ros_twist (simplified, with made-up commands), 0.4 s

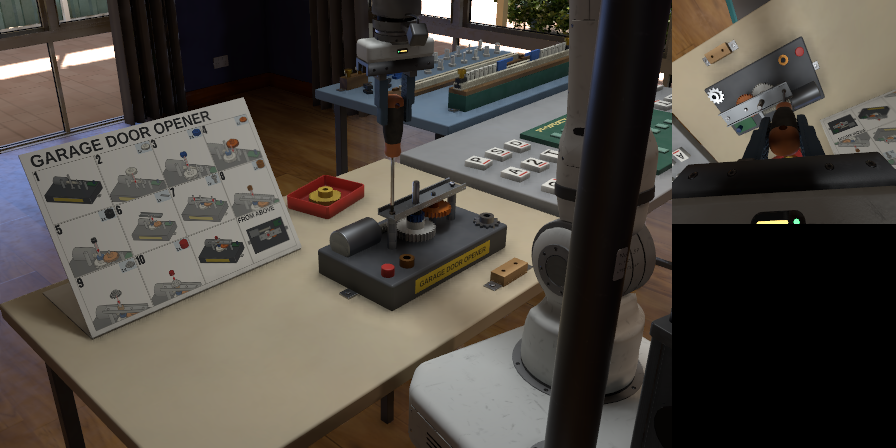R 456 37 290, 1 0 -100, 11 99 1, 31. Base. Camera -491 636 645, 80 -41 -44, -47 -88 -3

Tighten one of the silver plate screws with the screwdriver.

twist: {linear: {x: 0.000, y: 0.002, z: 0.000}, angular: {x: 0.01, y: 0.00, z: -0.38}}
gripper: {position: 0.022}
cmd_vel: {linear: {x: 0.000, y: 0.000}, angular: {z: 0.000}}
